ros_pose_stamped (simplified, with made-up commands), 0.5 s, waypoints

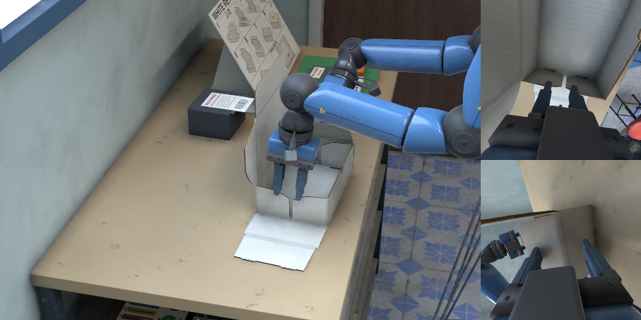R 470 -89 93, 22 83 -51, -5 -51 -86, 77. L 488 142 79, 8 0 -100, -99 7 -8, 35. Base. Camera 213 1480 976, 23 -82 -52, -97 -26 -2
right_pose: {position: {x: 0.4700, y: -0.0885, z: 0.0933}, orientation: {x: -0.865, y: 0.075, z: -0.084, w: 0.488}}
right_gripper: {position: 0.0771}
left_pose: {position: {x: 0.4878, y: 0.1422, z: 0.0789}, orientation: {x: -0.682, y: 0.731, z: -0.029, w: 0.029}}
left_gripper: {position: 0.0347}
base: {forward: 0.0000, left: 0.0000, turn_left: 0.000}

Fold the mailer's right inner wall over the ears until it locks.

right_pose: {position: {x: 0.4699, y: -0.0715, z: 0.0587}, orientation: {x: -0.907, y: 0.072, z: -0.088, w: 0.406}}
right_gripper: {position: 0.0668}
left_pose: {position: {x: 0.4879, y: 0.1420, z: 0.0701}, orientation: {x: -0.682, y: 0.731, z: -0.031, w: 0.028}}
left_gripper: {position: 0.0378}
base: {forward: -0.0001, left: 0.0000, turn_left: 0.000}
